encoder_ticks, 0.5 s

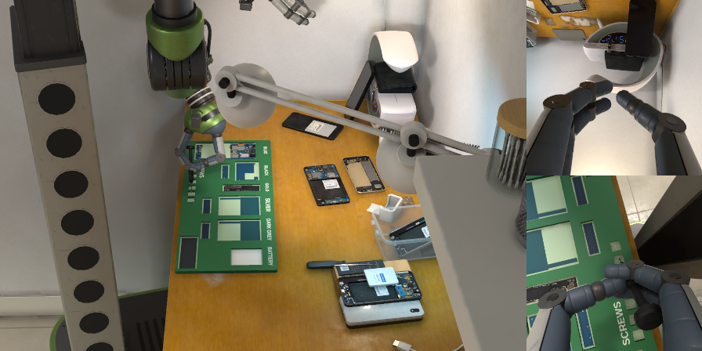R joints -80 1 67 -29 -102 -85, 144 -8 47, -27 -44 -86, -91 41 8, 0, tips 0 4 125, 12 -1 128, -12 4 128. L joints -18 -31 128 -46 -57 -60, 438 165 303, 71 -29 -64, 35 94 -4, 4, tips 0 11 146, 12 -10 147, -12 -10 147. Torso joints 792. Base. Camera -116 -1398 1054, 23 78 -58, 96 -28 0
1138,2058,2806,1716,882,1076,0,0,4,125,12,-1,128,-12,4,128,1841,1693,3507,1527,1403,1360,4,0,11,146,12,-10,147,-12,-10,147,792,0,0,2048

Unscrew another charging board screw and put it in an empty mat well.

1154,2062,2790,1709,901,1070,0,0,18,112,12,-15,119,-12,-7,121,1841,1693,3507,1527,1403,1360,5,0,12,146,12,-11,147,-12,-10,146,792,0,0,2048
